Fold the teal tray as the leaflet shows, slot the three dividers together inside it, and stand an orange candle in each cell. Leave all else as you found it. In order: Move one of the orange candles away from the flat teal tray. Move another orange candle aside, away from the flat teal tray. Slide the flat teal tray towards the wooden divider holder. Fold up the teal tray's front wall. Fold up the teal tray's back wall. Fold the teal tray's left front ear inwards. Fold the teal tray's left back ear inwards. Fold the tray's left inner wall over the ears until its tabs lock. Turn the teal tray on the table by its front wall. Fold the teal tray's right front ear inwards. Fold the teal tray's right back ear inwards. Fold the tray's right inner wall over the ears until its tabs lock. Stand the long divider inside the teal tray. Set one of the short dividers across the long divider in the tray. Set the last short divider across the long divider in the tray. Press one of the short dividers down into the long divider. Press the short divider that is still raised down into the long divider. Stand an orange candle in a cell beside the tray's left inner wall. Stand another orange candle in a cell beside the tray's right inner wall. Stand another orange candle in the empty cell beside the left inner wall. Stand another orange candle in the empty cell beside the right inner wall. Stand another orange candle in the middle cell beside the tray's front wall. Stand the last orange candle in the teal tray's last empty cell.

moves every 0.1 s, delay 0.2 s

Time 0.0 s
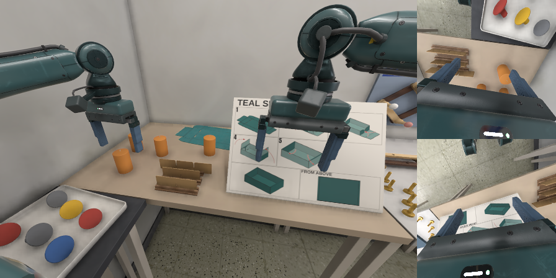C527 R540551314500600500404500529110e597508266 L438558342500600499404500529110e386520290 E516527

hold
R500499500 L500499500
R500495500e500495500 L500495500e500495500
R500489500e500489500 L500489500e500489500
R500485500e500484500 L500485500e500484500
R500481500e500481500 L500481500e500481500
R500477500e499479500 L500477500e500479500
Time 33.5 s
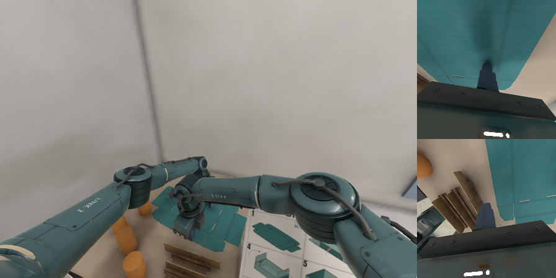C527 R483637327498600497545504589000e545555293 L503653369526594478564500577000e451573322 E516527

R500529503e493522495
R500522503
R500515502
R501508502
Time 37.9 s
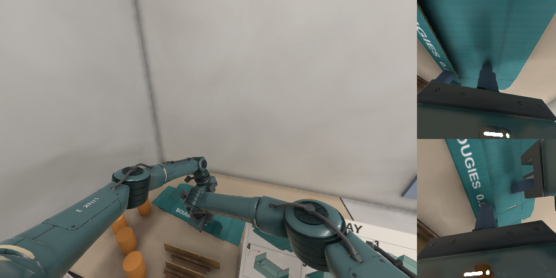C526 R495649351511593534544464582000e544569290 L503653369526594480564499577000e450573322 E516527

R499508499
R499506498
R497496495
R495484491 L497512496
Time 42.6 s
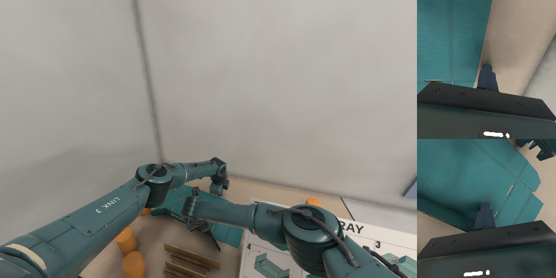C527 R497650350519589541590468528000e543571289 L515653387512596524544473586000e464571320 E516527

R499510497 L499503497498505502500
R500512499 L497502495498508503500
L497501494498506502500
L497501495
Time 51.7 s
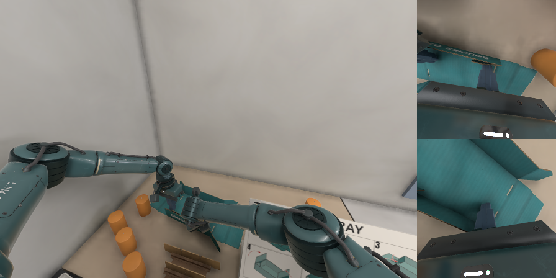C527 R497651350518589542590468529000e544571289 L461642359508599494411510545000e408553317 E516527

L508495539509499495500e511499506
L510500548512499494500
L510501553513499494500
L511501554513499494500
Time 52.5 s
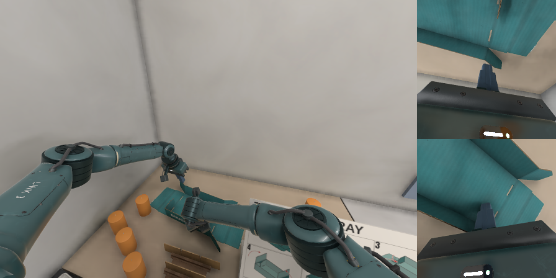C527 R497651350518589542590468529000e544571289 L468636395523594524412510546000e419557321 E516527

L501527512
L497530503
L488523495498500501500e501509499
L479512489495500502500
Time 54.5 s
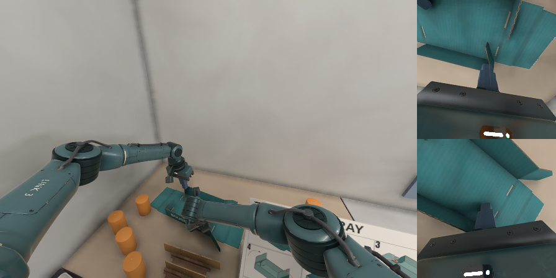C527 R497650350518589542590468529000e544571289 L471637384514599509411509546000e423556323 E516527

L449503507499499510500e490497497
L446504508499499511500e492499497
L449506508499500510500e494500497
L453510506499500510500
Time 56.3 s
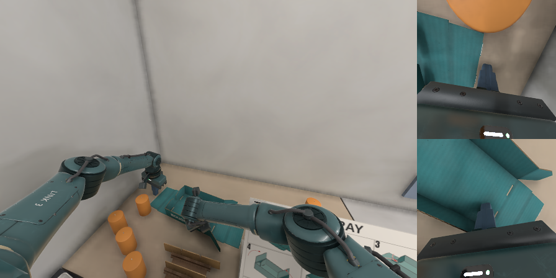C527 R497650350518589542590468529000e544571289 L433653389490599505411488545000e423565321 E516527

R502512498 L508502497498506496500
R502513499 L508502497
L507502498
L505502499500500499500
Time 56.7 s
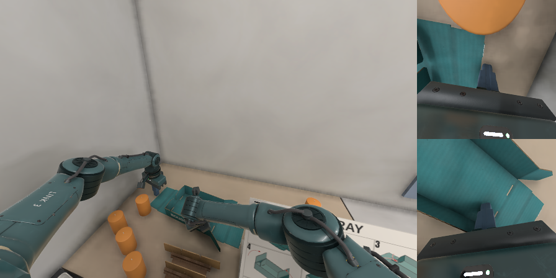C527 R497650350518589541590468529000e544571289 L435653388495600503415494552000e422566321 E516527

L505500499504500493500
L504498499509499488500
L505495499508493487500e470490489
L506493499503488490500
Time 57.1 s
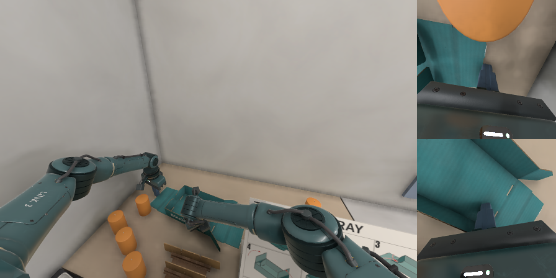C527 R497650350519590540590468529000e543571289 L435653388500600509414496550000e418565320 E516527

L506492500494490497500
L506490500487495501500
L507488499485500502500
L508487498487504500500
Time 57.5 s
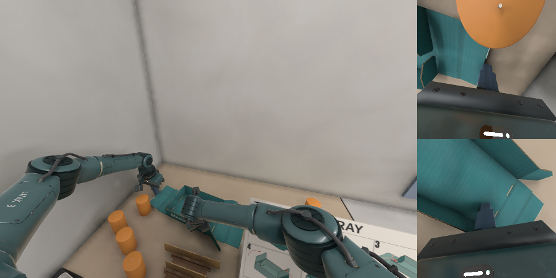C527 R497651350519589540590468529000e543571289 L436650388507599509408503538000e411562318 E516527

L512483496490506494500
L516479494492506488500
L520478491492504488500
L524479489492502492500
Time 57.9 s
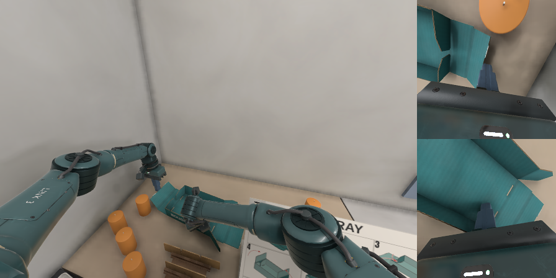C527 R497651350519590540590468529000e543571289 L439642386511599492410513542000e421562321 E516527

L527482488493501498500
L529485487496501503500e499484502
L531491487500500506500
L531497486502500507500
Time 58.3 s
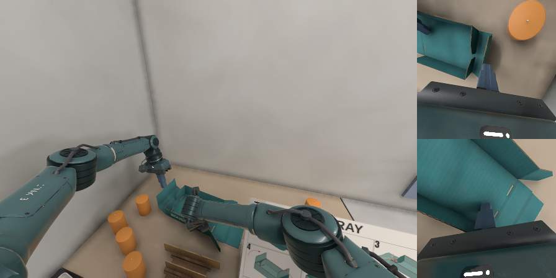C527 R497651350519589540590468529000e543571289 L450633381519597482413525543000e420559322 E516527

L530504487503500507500
L530511487503500508500
L524520490504500508500
L518526494504501508500e519503506
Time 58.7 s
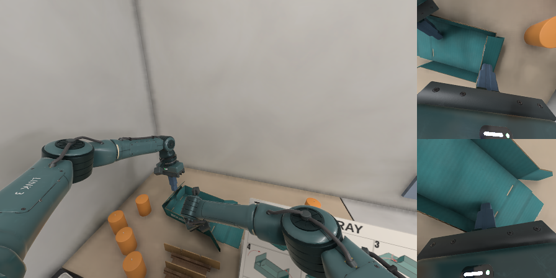C527 R497651350519589541590468529000e543572289 L463632374508599485411514544000e420554322 E516527

L511529496502501506500
L506528499501500503500
L500525501502500504500
L497521503503500507500
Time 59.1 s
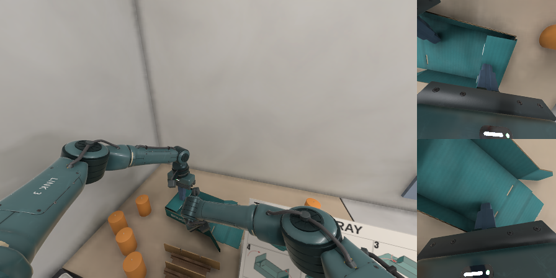C527 R496651350519589541590468529000e543572289 L470643371498600490411502545000e427555324 E516527

L494516505504500510500
L491512506505501512500
R503513498 L489509506506501512500
R504513498 L489506507505500511500
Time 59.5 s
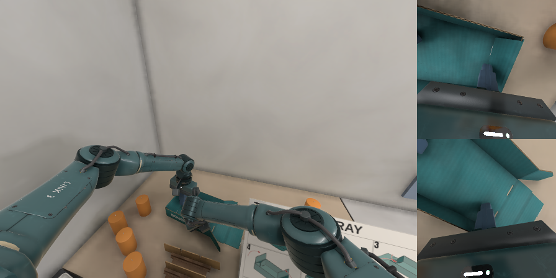C527 R497651350519589540590468529000e543572289 L469650371486599496411489545000e432559325 E516527

R505513497 L488504507503500507500
R507513497 L487504508
R508513496 L485503509
L486503508
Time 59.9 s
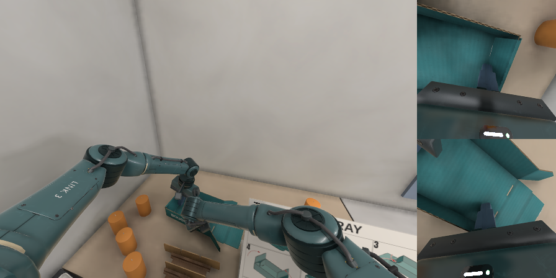C527 R496651350518589541591469529000e543572289 L466651373474597502414476545000e435559325 E516527

R508513496 L489504506
hold
hold
hold
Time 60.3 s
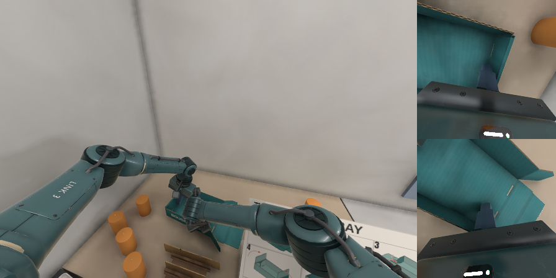C527 R497651350517589542591469529000e545572289 L464651374475597502414477545000e434559325 E516527

R507513497 L496502503500499500500
R505513497 L499501501499499498500
L500497501498500497500
L500492501497500495500e493492500
L500487502496499491500
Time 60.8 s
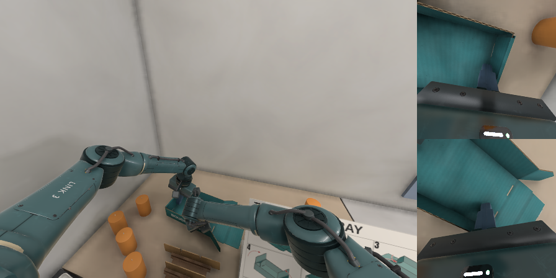C527 R497651350517589541591469529000e544572289 L464651374476597501413478544000e434560325 E516527

L500487502495499489500
L498491503495500490500
L497497503496500492500
L496504503
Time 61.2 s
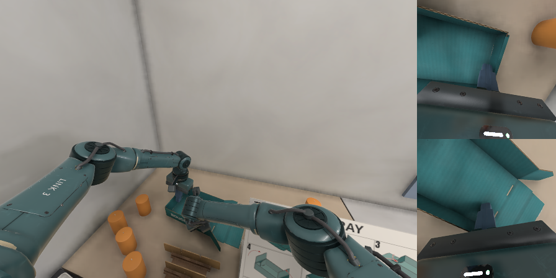C527 R497650350518589541590469529000e544571289 L464646373488599495411491545000e429557324 E516527

L496508503499500499500
L496513503
L496516503
L496516502
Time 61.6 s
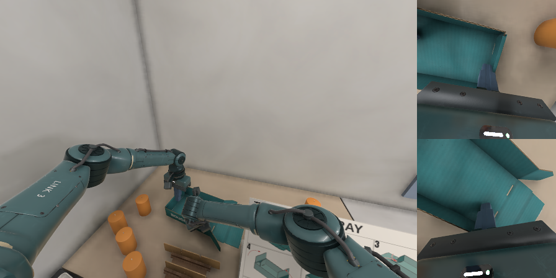C526 R497651351518589541591469529000e544571290 L464646374496600491411500545000e427558324 E516527

L496517502
hold
L495516502
L495516502499500500500
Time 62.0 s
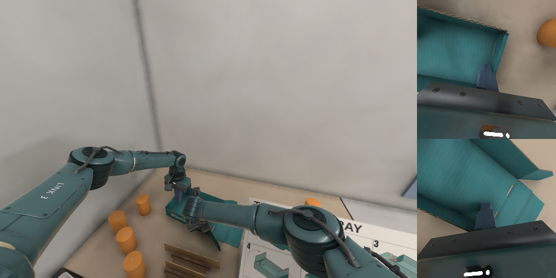C526 R497651351517589542591469529000e544572290 L464648375496600492411500545000e428560325 E516527

hold
L496514502
L498506501
R505510498 L501496499
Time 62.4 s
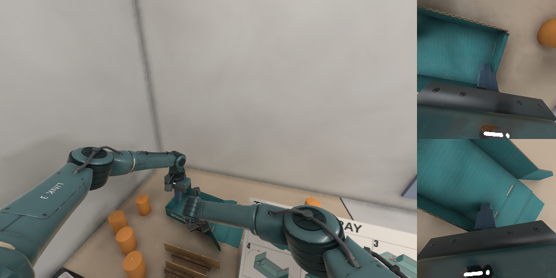C526 R497651351517589542591469529000e544572290 L464648375496600493411500545000e428560325 E516527

R504499498497500499500 L505486497
R503483499499500500500 L510479495e497485501
R500461502501500500500 L509475496e498482501
R498447503502500500500 L505476497500501500500
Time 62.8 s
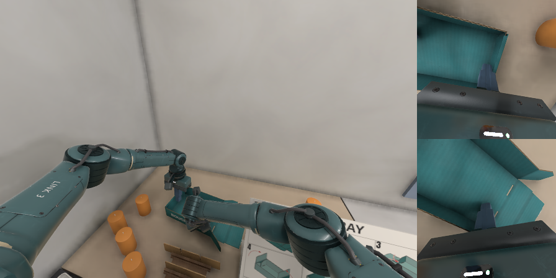C527 R497650349518590540590469529000e545570289 L465645372496600492411500545000e427558323 E516527

R499452502500498500500 L503485495500506499500
R506464502498495499500 L503494493500512499500
R520474505492486498500 L505498489500522498500
R535481508487476497500 L507499485500530497500
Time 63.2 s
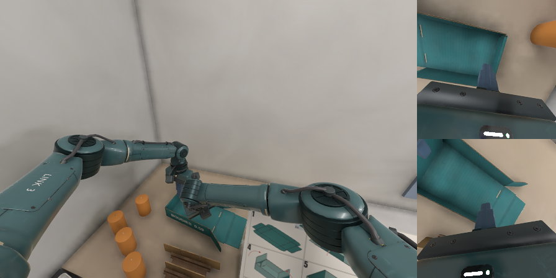C527 R497631350517589542590469530000e551559292 L468636371496600492412500548000e425552323 E516527

R543486509485469498500 L508500483501534497500e490496497
R546489507485466498500 L507500482501536497500e492495498
R548488502486464498500 L507500481501537497500
R549486496487463499500 L507500481502537498500
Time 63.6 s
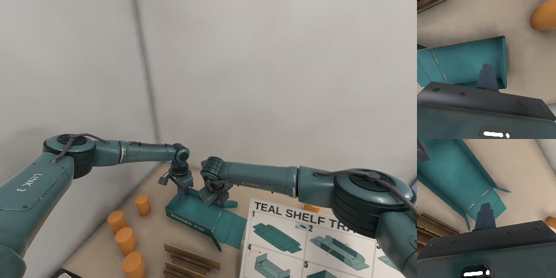C527 R510622353509595531574473561000e565553292 L471635365497600494439503579000e421550322 E516527

R548482489488463500500 L508501482502537498500
R549478484489462500500 L508500482501537498500e495498499
R549479480490461502500 L507501482501535499500e496497499
R549484476491462504500 L507501484502532499500e497498499
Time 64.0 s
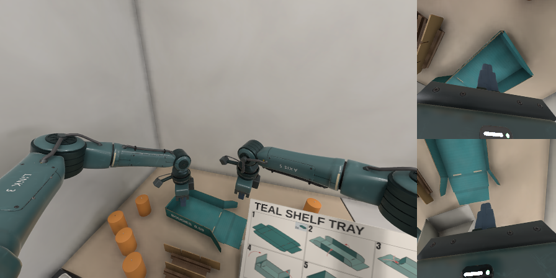C527 R531616351498599513530488595000e582550288 L474635356498600498491502600000e417550320 E516527

R551492474492462507500 L505504487501525499500e498500500
R551499474493463510500 L503505491500516500500
R550507474493465512500 L502504496500508500500
R547511474494467513500
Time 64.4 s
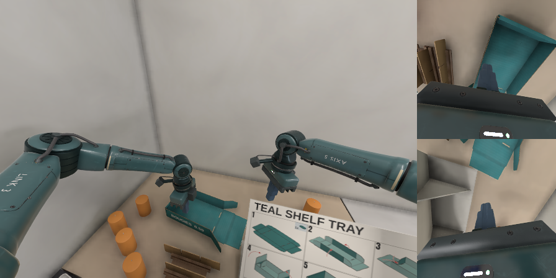C527 R553608341489599496473501596000e599548279 L477636349500600500538500592000e415549320 E516527

R535512479497475511500
R524510486498484508500
R511506494499492504500
hold
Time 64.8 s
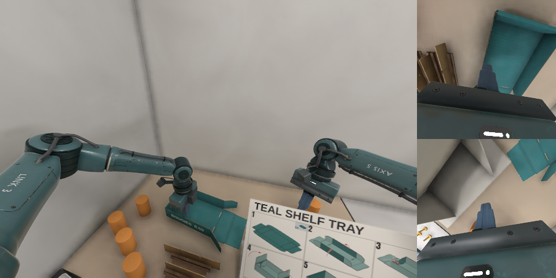C527 R573612330477595481433498574000e610553269 L477637348500600500545500589000e415549320 E516527

R500501500
hold
hold
hold
R500500499 L500499499
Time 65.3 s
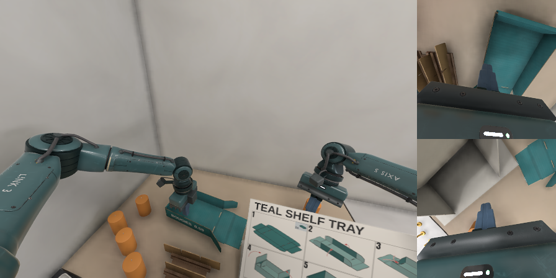C527 R576613329475594478428496569000e611555268 L477637348500600500545500590000e415549320 E516527

L500499498
R500500499
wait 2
L500500500500500500528
hold
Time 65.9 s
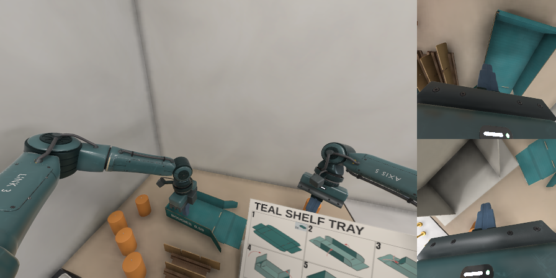C527 R576613328475594478428497569000e611555268 L477637348500600500545500590000e415549320 E516527

hold
hold
hold
hold
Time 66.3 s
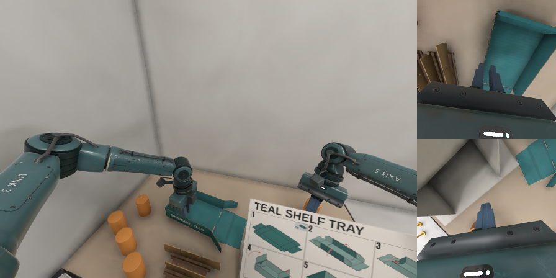C527 R576613328475594478428497569000e611555268 L477637348500600500545500590018e415549320 E516527

hold
hold
L501510499
L502519498
L501522499
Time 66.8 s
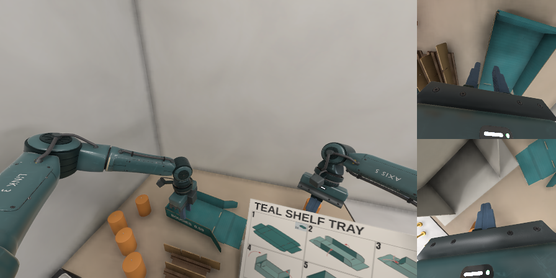C527 R576613328475594478428497569000e611555268 L477637348500600500545500590028e415549320 E516527

L501520500
L501512500
hold
hold
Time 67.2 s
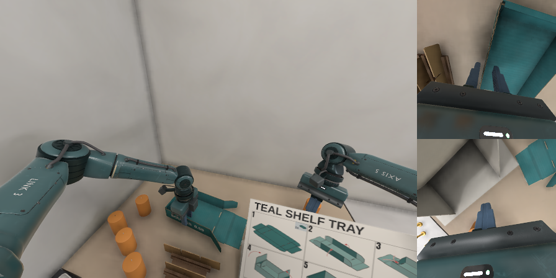C527 R576613328475594478428497569000e611555268 L478646347500600500545500590028e417554320 E516527

L500500500500500500472
hold
hold
hold
hold
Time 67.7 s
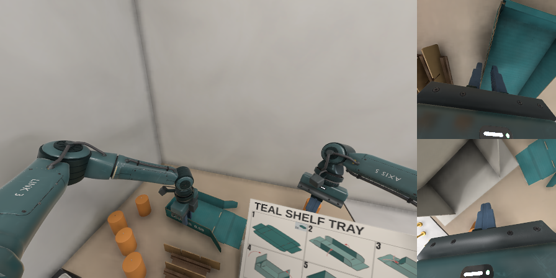C527 R576613328475594478428497569000e611555268 L478646347500600500545500590017e418554321 E516527

hold
hold
hold
L499500499500496500500
L498500497500491500500
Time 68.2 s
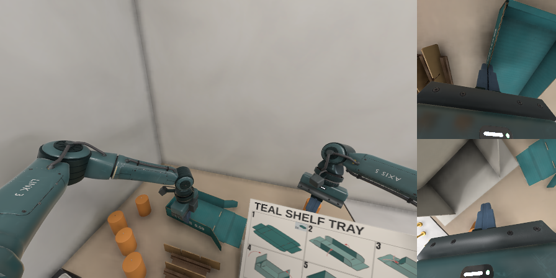C527 R576613328475594478428497569000e611555268 L478646347500600500545500590001e418554321 E516527

L498500496500487500500
L499500494500484499500
L501500492500481499500e499497500
L504500490500480500500
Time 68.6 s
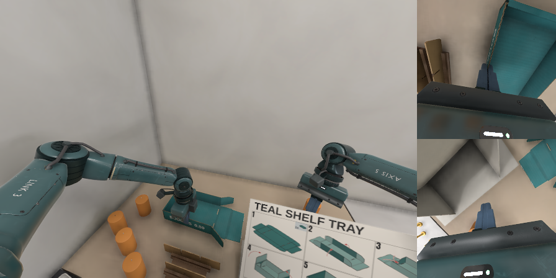C527 R576613328475594478428497569000e611555268 L477646346500600500530500595001e417554320 E516527

L507501488499481500500
L508500487499483499500
L508500487500486499500
L508501489500489500500
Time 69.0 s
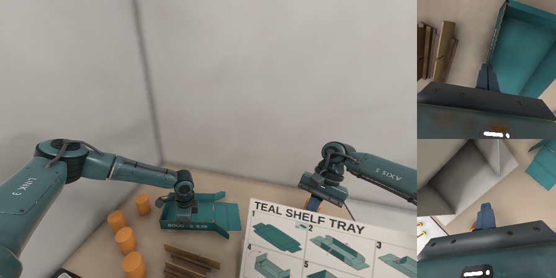C527 R576613328475594478428497569000e611554268 L479645341500600500502500600001e417553320 E516527

L507501492500492500500
L505500494500495499500
hold
L500500499500499499500
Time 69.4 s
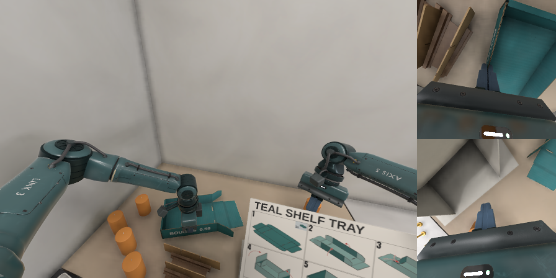C527 R576613328475594478428497569000e611554268 L482646337499600500487500599001e418554321 E516527

L500501500
hold
hold
hold
hold
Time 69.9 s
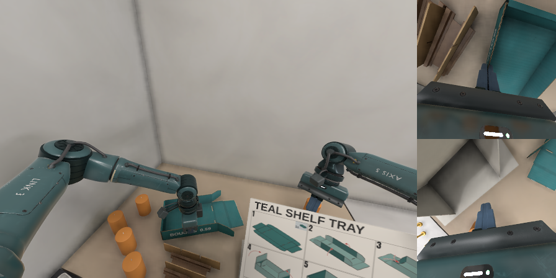C527 R576613328475594478428497569000e611554268 L482645336500600500485500599001e418554321 E516527

hold
L500501500500500499527
hold
L500500500
L500499500500500500500
hold
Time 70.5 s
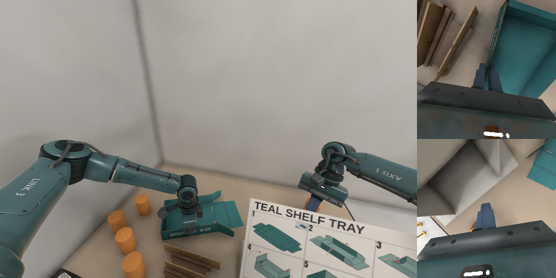C527 R576613328475594478428497569000e611554268 L482646336500600500485500599015e418554321 E516527

hold
hold
hold
L500487500
L500474500
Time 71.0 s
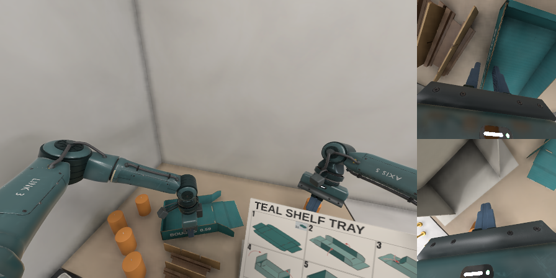C527 R576613328475594478428497569000e611554268 L482645336500600500485500599028e418554321 E516527

L500465500e492481498
Re500499500 L502463500e495480498
R500500500 L511468502500500499500e501484500
L523475505500501498500
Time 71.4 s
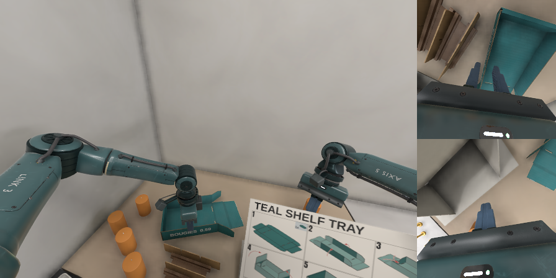C527 R576613328475594478428496569000e611555268 L482634337500600500485500599028e416550320 E516527

L538483510500502496500
L550491513500502495500
L554496514498501494500
L552498514496500494500e543508509
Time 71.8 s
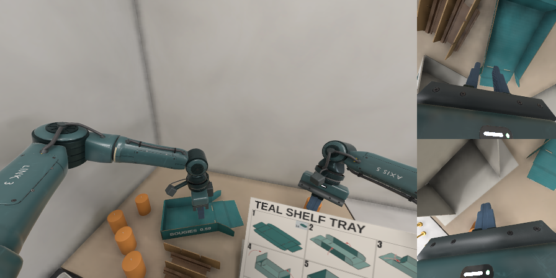C527 R576612328475594478428497569000e611554268 L495623340505600500487500599028e421544322 E516527

L539499512494498496500e534507505
L530499508492497497500e529508503
L531502504492497497500
L539505501494498496500
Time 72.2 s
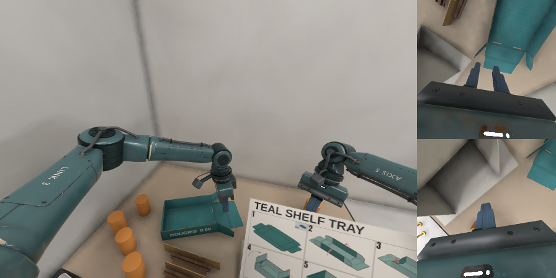C527 R576613328475594478428496569000e611554268 L515623345511599493486509599028e438548325 E516527

L548509497498498495500
L554510495501498494500e540510494
L555511494503499494500
L552513495503499494500
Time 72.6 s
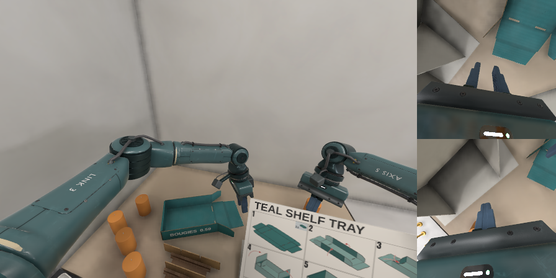C527 R576613328475594478428497569000e611554268 L534626344518597486483517597028e453554325 E516527

L541512496503499495500
L528510497502500496500
L513506499
hold
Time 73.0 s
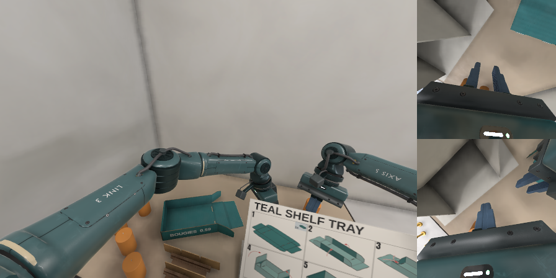C527 R576613328475594478428497569000e611555268 L554631342525596490483515598028e471559320 E516527

hold
L500500500
hold
B500500506
B500500517
